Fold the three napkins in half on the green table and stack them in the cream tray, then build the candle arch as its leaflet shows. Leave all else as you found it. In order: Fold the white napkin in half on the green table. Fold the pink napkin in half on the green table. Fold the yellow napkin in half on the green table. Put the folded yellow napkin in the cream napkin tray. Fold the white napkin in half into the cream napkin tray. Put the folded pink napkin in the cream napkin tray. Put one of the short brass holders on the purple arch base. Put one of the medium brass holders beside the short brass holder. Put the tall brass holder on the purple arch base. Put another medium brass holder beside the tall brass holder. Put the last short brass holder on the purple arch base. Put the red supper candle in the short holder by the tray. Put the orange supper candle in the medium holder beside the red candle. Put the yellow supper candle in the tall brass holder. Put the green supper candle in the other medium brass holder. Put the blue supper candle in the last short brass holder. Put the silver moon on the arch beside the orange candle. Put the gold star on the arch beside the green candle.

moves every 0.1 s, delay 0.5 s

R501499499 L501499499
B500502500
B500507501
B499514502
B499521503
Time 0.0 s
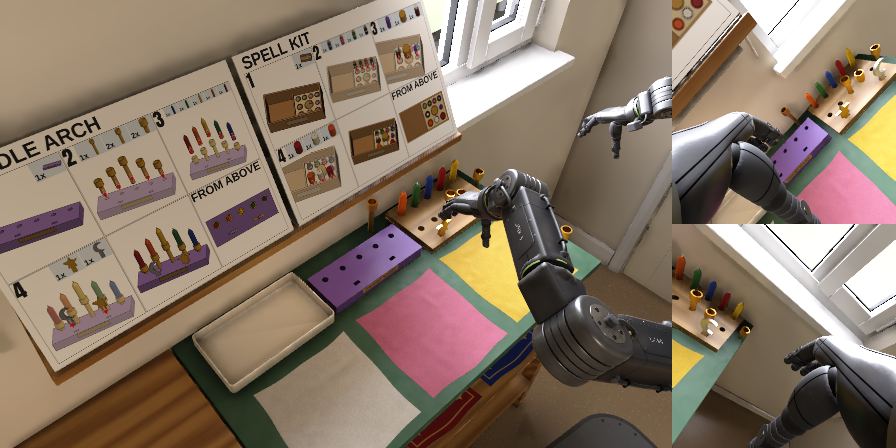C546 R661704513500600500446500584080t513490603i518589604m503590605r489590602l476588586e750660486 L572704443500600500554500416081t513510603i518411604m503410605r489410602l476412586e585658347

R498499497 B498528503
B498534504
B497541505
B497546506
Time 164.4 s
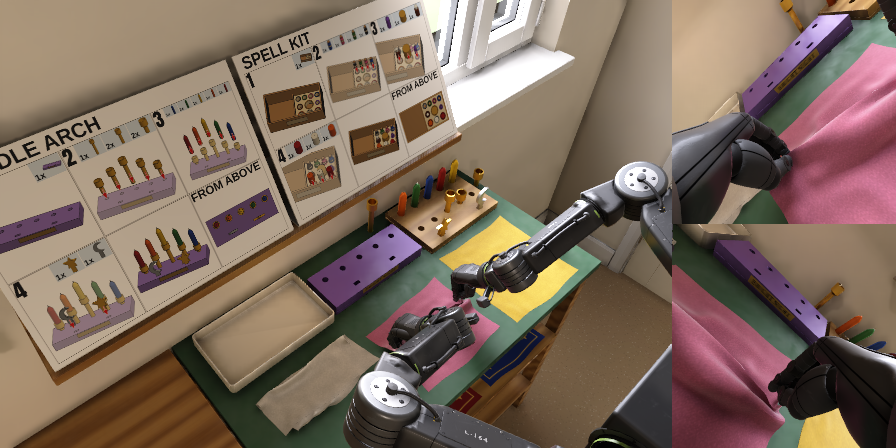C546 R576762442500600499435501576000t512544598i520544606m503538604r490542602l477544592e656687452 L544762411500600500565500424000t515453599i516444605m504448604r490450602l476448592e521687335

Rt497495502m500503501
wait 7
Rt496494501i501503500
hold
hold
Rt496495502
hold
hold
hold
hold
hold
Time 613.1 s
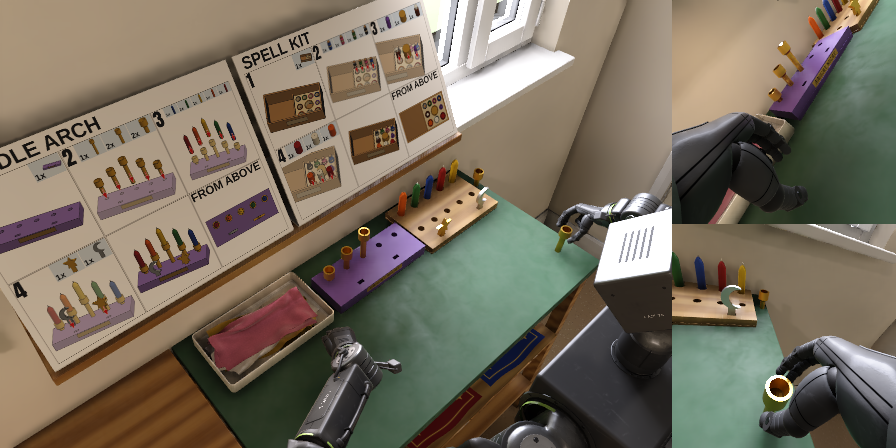C546 R650755488458591496490500600040t513513604i520566605m505566605r492534555l482533549e722712411 L509757401496599516523517404038t513486605i518436605m503436605r490435602l477433592e495692303

Rt500505500i500496500m500497500r500500499l501500500
Rt500499501i500499501m500499501r500500501l500500501
Rt500503500i500499500m500499500
Rt500508498i500496499m500496499r500500499l500500499
Rt500501500i500497500m500497500r500500501l500499500
Rt500502500m500499500r499500500
Rt501506499i500496500m500498500r500500499l500500499
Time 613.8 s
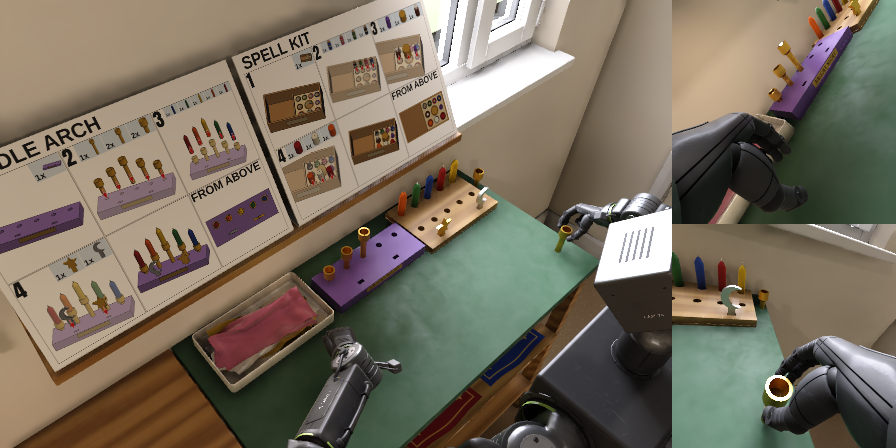C546 R650755488458591496490500600030t513519604i520561605m505562605r492534555l483533550e722712411 L509757401496599516523517404038t513486605i518436605m503436605r490435602l477433592e495692303

Rt501514496i499494498m500495498r500500497l501500498
hold
Rr500500498l501500498
Rt501512497i499492499m500494499r500500498l500500498
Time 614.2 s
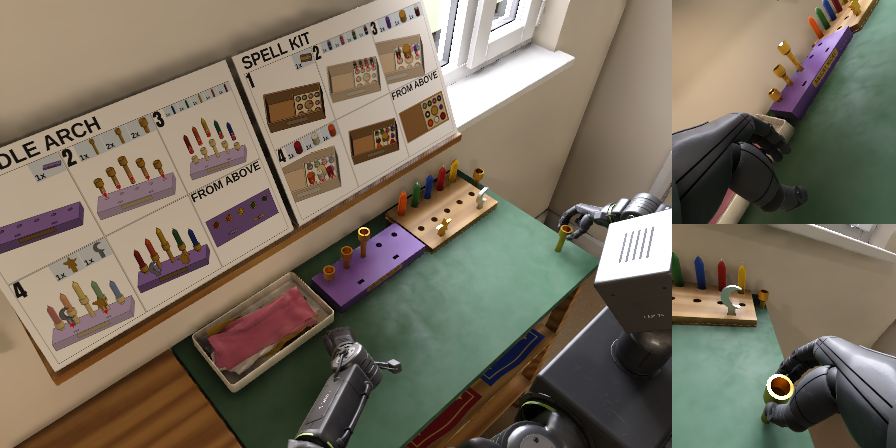C546 R650755488458591496490500600025t513521604i520559606m505559605r492534555l482532550e722712411 L509757401496599516523517404038t513486605i518436605m503436605r490435602l477433592e495692303

Rr500500498l500500498
Ri499492498r500500498l500500498
hold
Rt501513496m500494498r500500498l500501498
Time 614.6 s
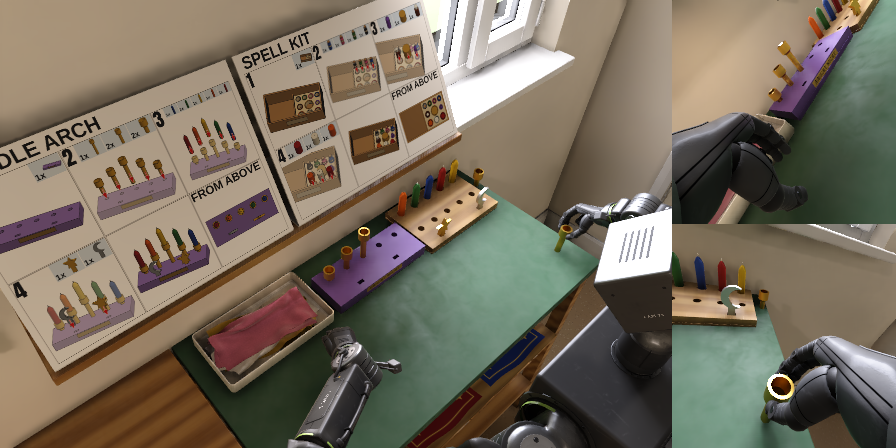C546 R650755488458591496490500600022t513524604i520559605m505559604r492533553l483533548e722712411 L509757401496599516523517404038t513486605i518436605m503436605r490435602l477433592e495692303

hold
hold
Rr500501499l500501499
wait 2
R499496499e499503501
R498492499t502513496r500501499
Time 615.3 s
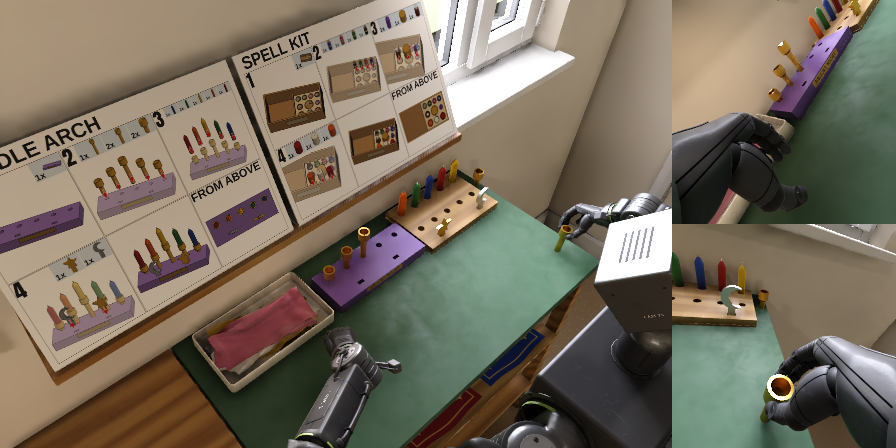C546 R650755488458591496490500600021t513524604i520558605m505558605r492534548l482534543e722712411 L509757401496599516523517404038t513486605i518436605m503436605r490435602l477433592e495692303

R497488500
R496487499
R489488497500499500500
R481489495t501513496r499501499l500501500
R475490493500498500500
R472490493500498500500
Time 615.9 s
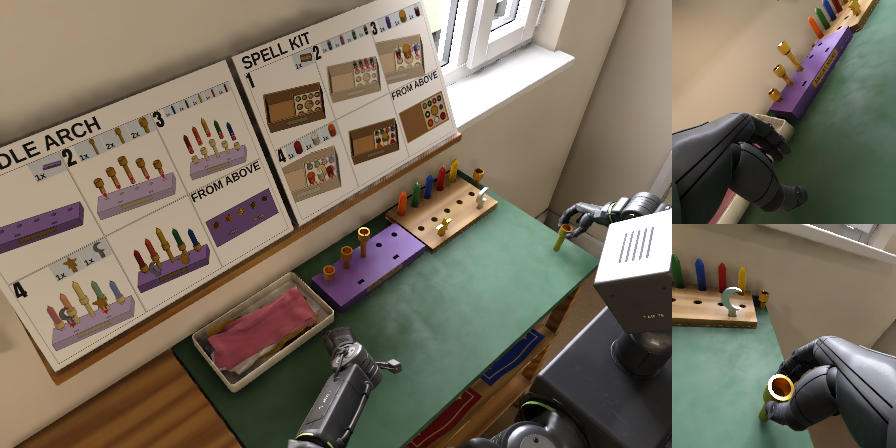C546 R650753488458591496490500600021t513524604i520558605m505558605r492535547l482535543e721713411 L509757401496599516523517404038t513486605i518436605m503436605r490435602l477433592e495692303

R471490492500497500500e493498519
R470490492
R469490492501497500500
R468490492
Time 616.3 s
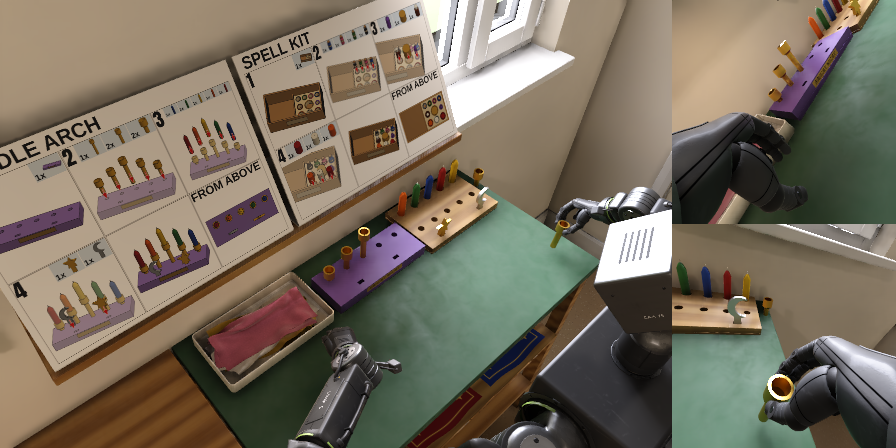C546 R644750488458591496489500599021t513524604i520558605m505558605r491536547l482535543e721711414 L509757401496599516523517404038t513486605i518436605m503436605r490435602l477433592e495692303

R466491492500497500500
R465493493
R464495493500497501500
R462497493
